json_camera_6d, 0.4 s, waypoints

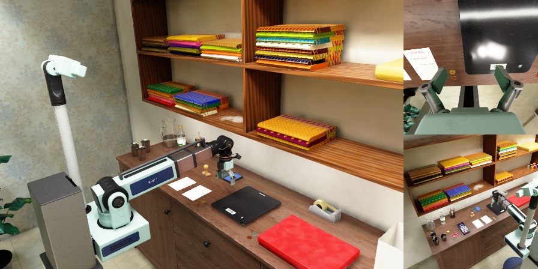R 134 257 1838, 6 93 35, 61 25 -75, 96. Base. Camera 1028, -6 -93 -35
{"arm": {"position": [0.134, 0.257, 1.838], "rotation": [0.787, -0.261, 0.560, 0.615, 0.247, -0.749], "gripper": 0.096}, "base": [0.000, 0.000, 0.000]}

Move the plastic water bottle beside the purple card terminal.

{"arm": {"position": [0.125, 0.251, 1.856], "rotation": [0.774, -0.291, 0.562, 0.628, 0.245, -0.738], "gripper": 0.096}, "base": [0.000, 0.000, 0.000]}
